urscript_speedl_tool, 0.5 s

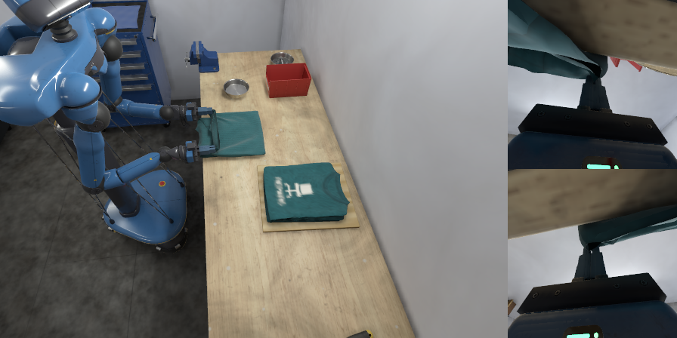R -167 1049 866, 98 0 17, -17 0 98, 4. L -202 1048 1128, 99 0 10, -10 0 99, 2. Base. Camera 1991, 2 81 58, 100 -3 0

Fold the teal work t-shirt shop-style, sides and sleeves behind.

speedl(in_tool([0.000, 0.001, -0.017, 0.00, -0.01, 0.00]), a=5) # right
rq_move(212) # right
speedl(in_tool([-0.001, -0.001, -0.017, 0.00, 0.00, 0.00]), a=5) # left
rq_move(209) # left
set_base([0.000, 0.000, 0.000])
